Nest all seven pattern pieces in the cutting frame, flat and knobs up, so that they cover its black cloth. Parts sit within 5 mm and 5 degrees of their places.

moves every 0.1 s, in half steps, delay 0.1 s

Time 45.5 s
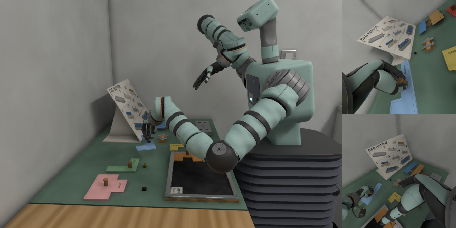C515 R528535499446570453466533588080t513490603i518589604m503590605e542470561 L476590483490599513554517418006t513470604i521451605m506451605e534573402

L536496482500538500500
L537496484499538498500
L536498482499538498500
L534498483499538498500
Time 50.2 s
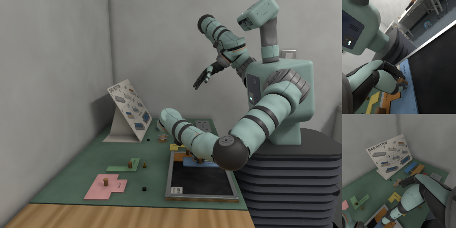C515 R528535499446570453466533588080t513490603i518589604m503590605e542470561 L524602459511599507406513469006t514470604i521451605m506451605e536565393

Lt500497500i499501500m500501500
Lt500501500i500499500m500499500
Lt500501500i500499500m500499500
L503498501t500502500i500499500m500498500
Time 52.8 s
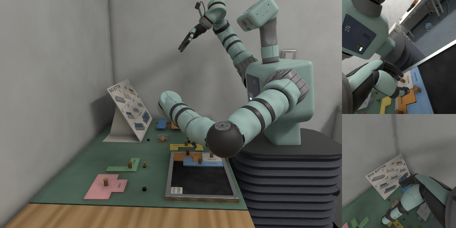C515 R512497530446570453466533588080t513490603i518589604m503590605e566471598 L524587461511599507406513469027t513480605i520441605m506441605e532556391

hold
hold
hold
R504498501
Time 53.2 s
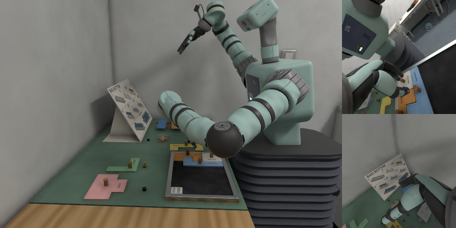C515 R512497530446570453466533588080t513490603i518589604m503590605e566471598 L524587460511599507406513469027t513480605i520441605m506441605e532556391

hold
L498500507498496501500
L492504526492484501500
L484510554484468503500
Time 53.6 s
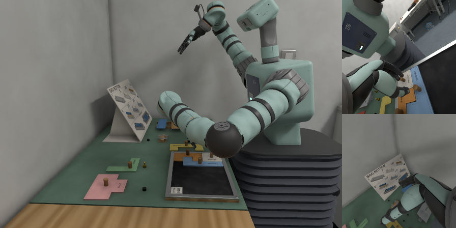C515 R512498530446570453466533588080t513490603i518589604m503590605e566471598 L523588463511599504408512463027t513480605i520441605m506441605e531557393

L475516584479454507500
L467520614478440509500
L464520642480428511500e462512592
L466516669487420513500e463506607
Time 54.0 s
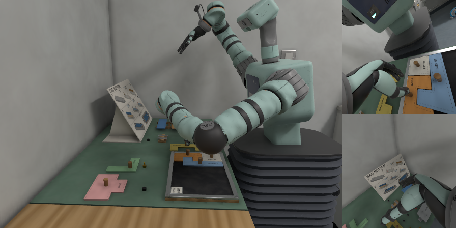C515 R512498530446570453466533588080t513490603i518589604m503590605e566471598 L516593487507599491432498427027t513480605i520441605m506441605e523559410

L470508688499416515500e470504617
L478496698511418515500e481500622
L492482702523426513500t499500500e489494623
L509470697533438512500e500492618
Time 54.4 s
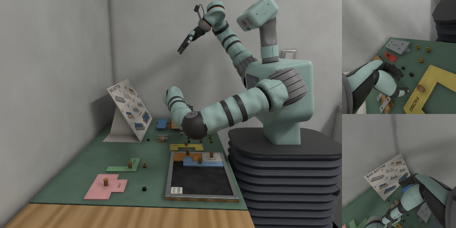C515 R512498531446570453466533588080t513490603i518589604m503590605e567471598 L510593530503600497485498401027t513480605i520441605m506441605e517558438

L527460681542454512500e510492608
L542454657545468509500e515490592
L549454625542480505500e518492574
L547460592532488502500e518494557
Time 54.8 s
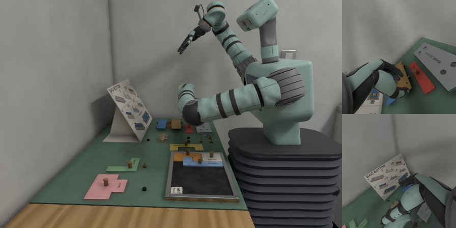C515 R512498531446570453466533588080t513490603i518589604m503590605e566471598 L518585566496597525511525404027t512480605i520441605m506441605e520555459

L536472558523494501500e514498536
L519486525
hold
hold
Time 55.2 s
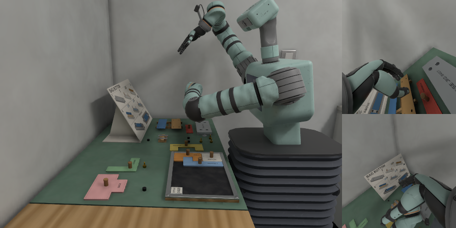C515 R512498531446570453466533588080t513490603i518589604m503590605e566471598 L522581574495594534513534407027t512480605i520441605m506441605e522554464

hold
hold
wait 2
L503496495
hold
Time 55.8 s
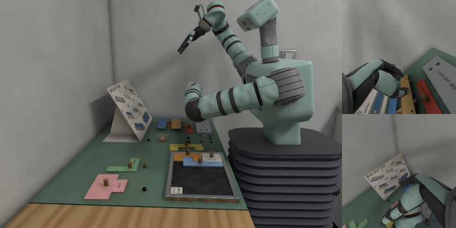C515 R512498531446570453466533588080t513490603i518589604m503590605e566471598 L522581574495594534513535407027t512480605i520441605m506441605e522554464

hold
hold
L504524499
L504550499
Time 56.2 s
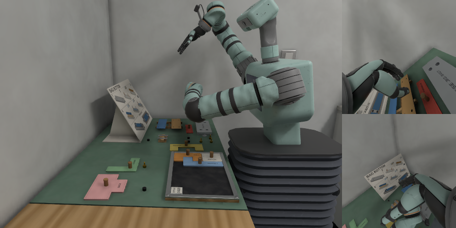C515 R512498531446570453466533588080t513490603i518589604m503590605e566471598 L522584574495594534513535407027t512480605i520441605m506441605e523556464

L503554497503502501500
L501544497
L501524497
hold
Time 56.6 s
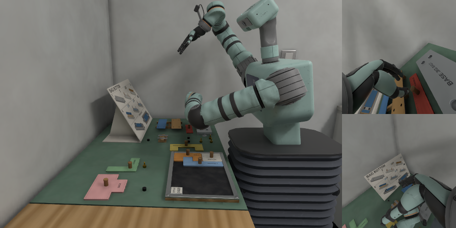C515 R512498531446570453466533588080t513490603i518589604m503590605e566471598 L523593574495593535512536407027t512480605i520441605m506441605e525561463

hold
hold
L501514504500498500500
L501532508e506500511
L502534506e499490511
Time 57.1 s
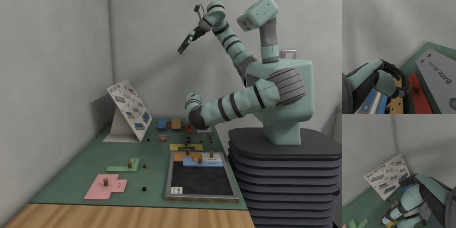C515 R512498531446570453466533588080t513490603i518589604m503590605e566471598 L522596575495593535513536407027t512480605i520441605m506441605e526562465

L503530501e499488509
L503524501e501492508
L502516499e501494508
L501508497e499496504
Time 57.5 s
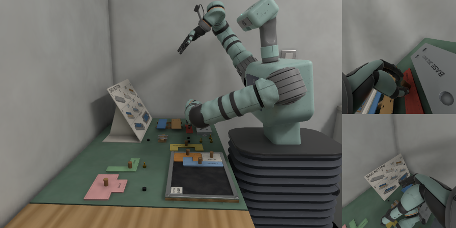C515 R512498531446570453466533588080t513490603i518589604m503590605e566471598 L522603576495593535513536407027t512480605i520441605m506441605e526560466

Le499498503
hold
Lt500496500i500503500m500502500
Lt500494500i500505500m500504500
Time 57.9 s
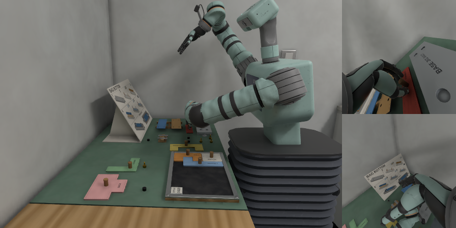C515 R512498531446570453466533588080t513490603i518589604m503590605e566471598 L522604576495593535513536407026t512480605i520441605m506441605e526560466

Li500506500
Lt500495500i500506500m500504501
Lt500495500i500506500m500504500
Lt500495500i500506500m500505500
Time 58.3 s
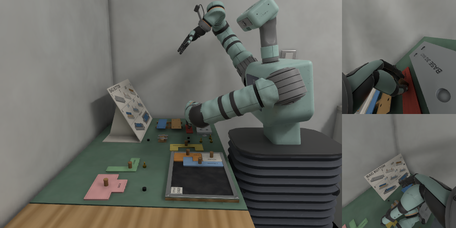C515 R512498531446570453466533588080t513490603i518589604m503590605e566471598 L522604576495593535513536407014t513474605i520448606m506446606e526560466

Lt500499500i500503500m500506500
Li500500499m500505500
Lt501495498i499504498m500501499
Lt501490497i499505498m499501498
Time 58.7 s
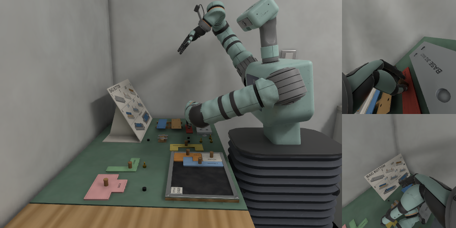C515 R512498531446570453466533588080t513490603i518589604m503590605e566471598 L522604576495593535513536407011t512473605i520450605m506450606e526560466

L502494499498500501500t501489497i499506499
L502484499496500499500m500502499e490472509
L504470499491500499500t501492498m500503499e482444514
L502454499487500498500i499506498e478414522
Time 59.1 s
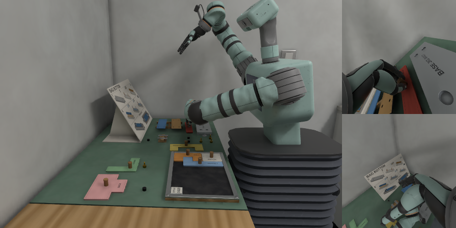C515 R512498531446570453466533588080t513490603i518589604m503590605e566471598 L522601576495595532513532406007t512470604i520451606m505449605e524554468

L502442499484500497500m500504499e483404526
L502440499484500497500t502491497e493414523
L502446499485500499500t502490497m500504498
L504466499491500499500
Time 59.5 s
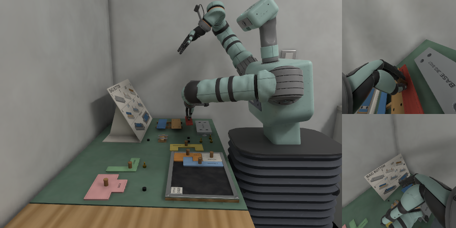C515 R512498531446570453466533588080t513490603i518589604m503590605e566471598 L522590576497598520514520403007t512470604i521452605m505450605e521536473

L504486499i498506498
hold
hold
B500501500
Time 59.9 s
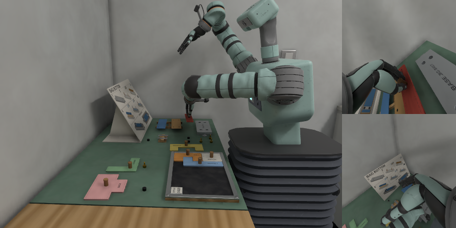C515 R512498531446570453466533588080t513490603i518589604m503590605e566471598 L522588576498598519514519403007t512470604i520452605m505450604e521534473

B500508500
B500519500
L501494491500500500500 B500532499
B500544499
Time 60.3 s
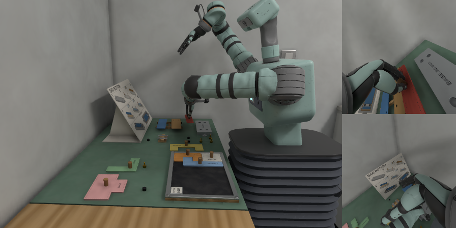C515 R512498525446569453466533588080t513490603i518589604m503590605e566471589 L522589569498598518514518403007t512470604i520452605m505450604e521534465

B501553500
B501558500
B500560499
B500558499
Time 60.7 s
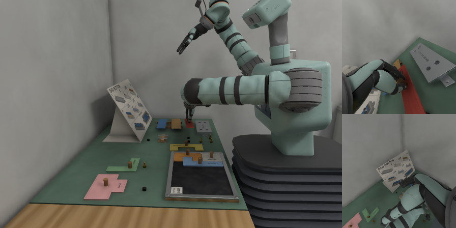C515 R510498497446570453466533588080t513490603i518589604m503590605e565471565 L520588543498598519514519403007t512470604i520452605m505450604e519534440

B501553499
L503498501 B501545499
B500535500
B500522500
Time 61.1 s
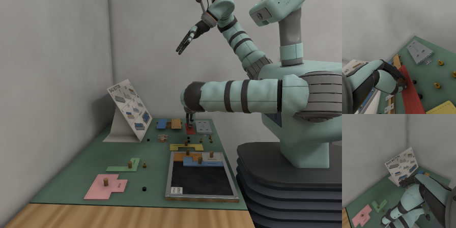C515 R508498477446570454466532588080t513490603i518589604m503590605e564471546 L519588522498598519514519403007t512470604i520452605m505450604e518534421

hold
hold
hold
hold
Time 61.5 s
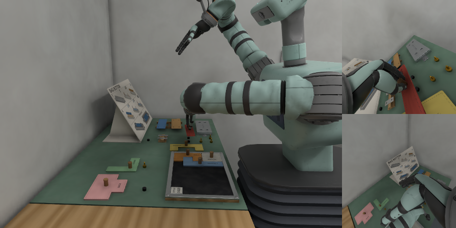C515 R509498477445569453466533588080t513490603i518589604m503590605e564471544 L519589522498598518514518403007t512470604i520452605m505450604e518534419

hold
hold
hold
hold
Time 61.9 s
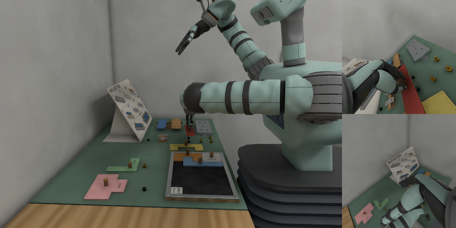C515 R509498476445570453466533588080t513490603i518589604m503590605e564471543 L519588521498598519514519403007t512470604i520452605m505450604e518534418

L504498499500502500500
L503496482500510500500
L503496465500520500500
L505498452500528500500
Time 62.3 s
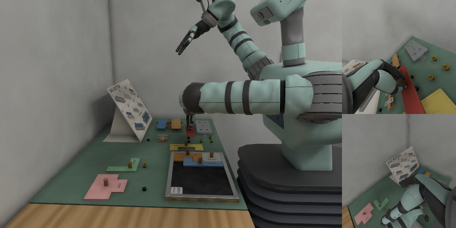C515 R509498477445570453466533588080t513490603i518589604m503590605e564471543 L520589518499598519506519402007t512470604i520452605m505450604e516534415

L507498445500534500500
L507498443500538500500
L507496443500538500500
L509498443497538499500
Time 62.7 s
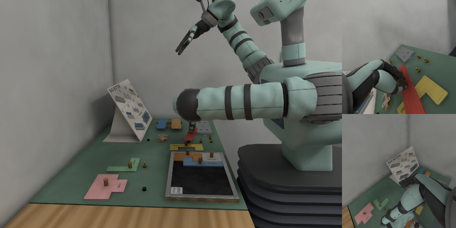C515 R509498476445570453466533588080t513490603i518589604m503590605e564471544 L521589506503598518479519404007t512470604i520452605m505450604e512538404

L509498443497538499500t500490497i499506498
L507496443500538500500
L507496443500538500500
L507498443498538501500
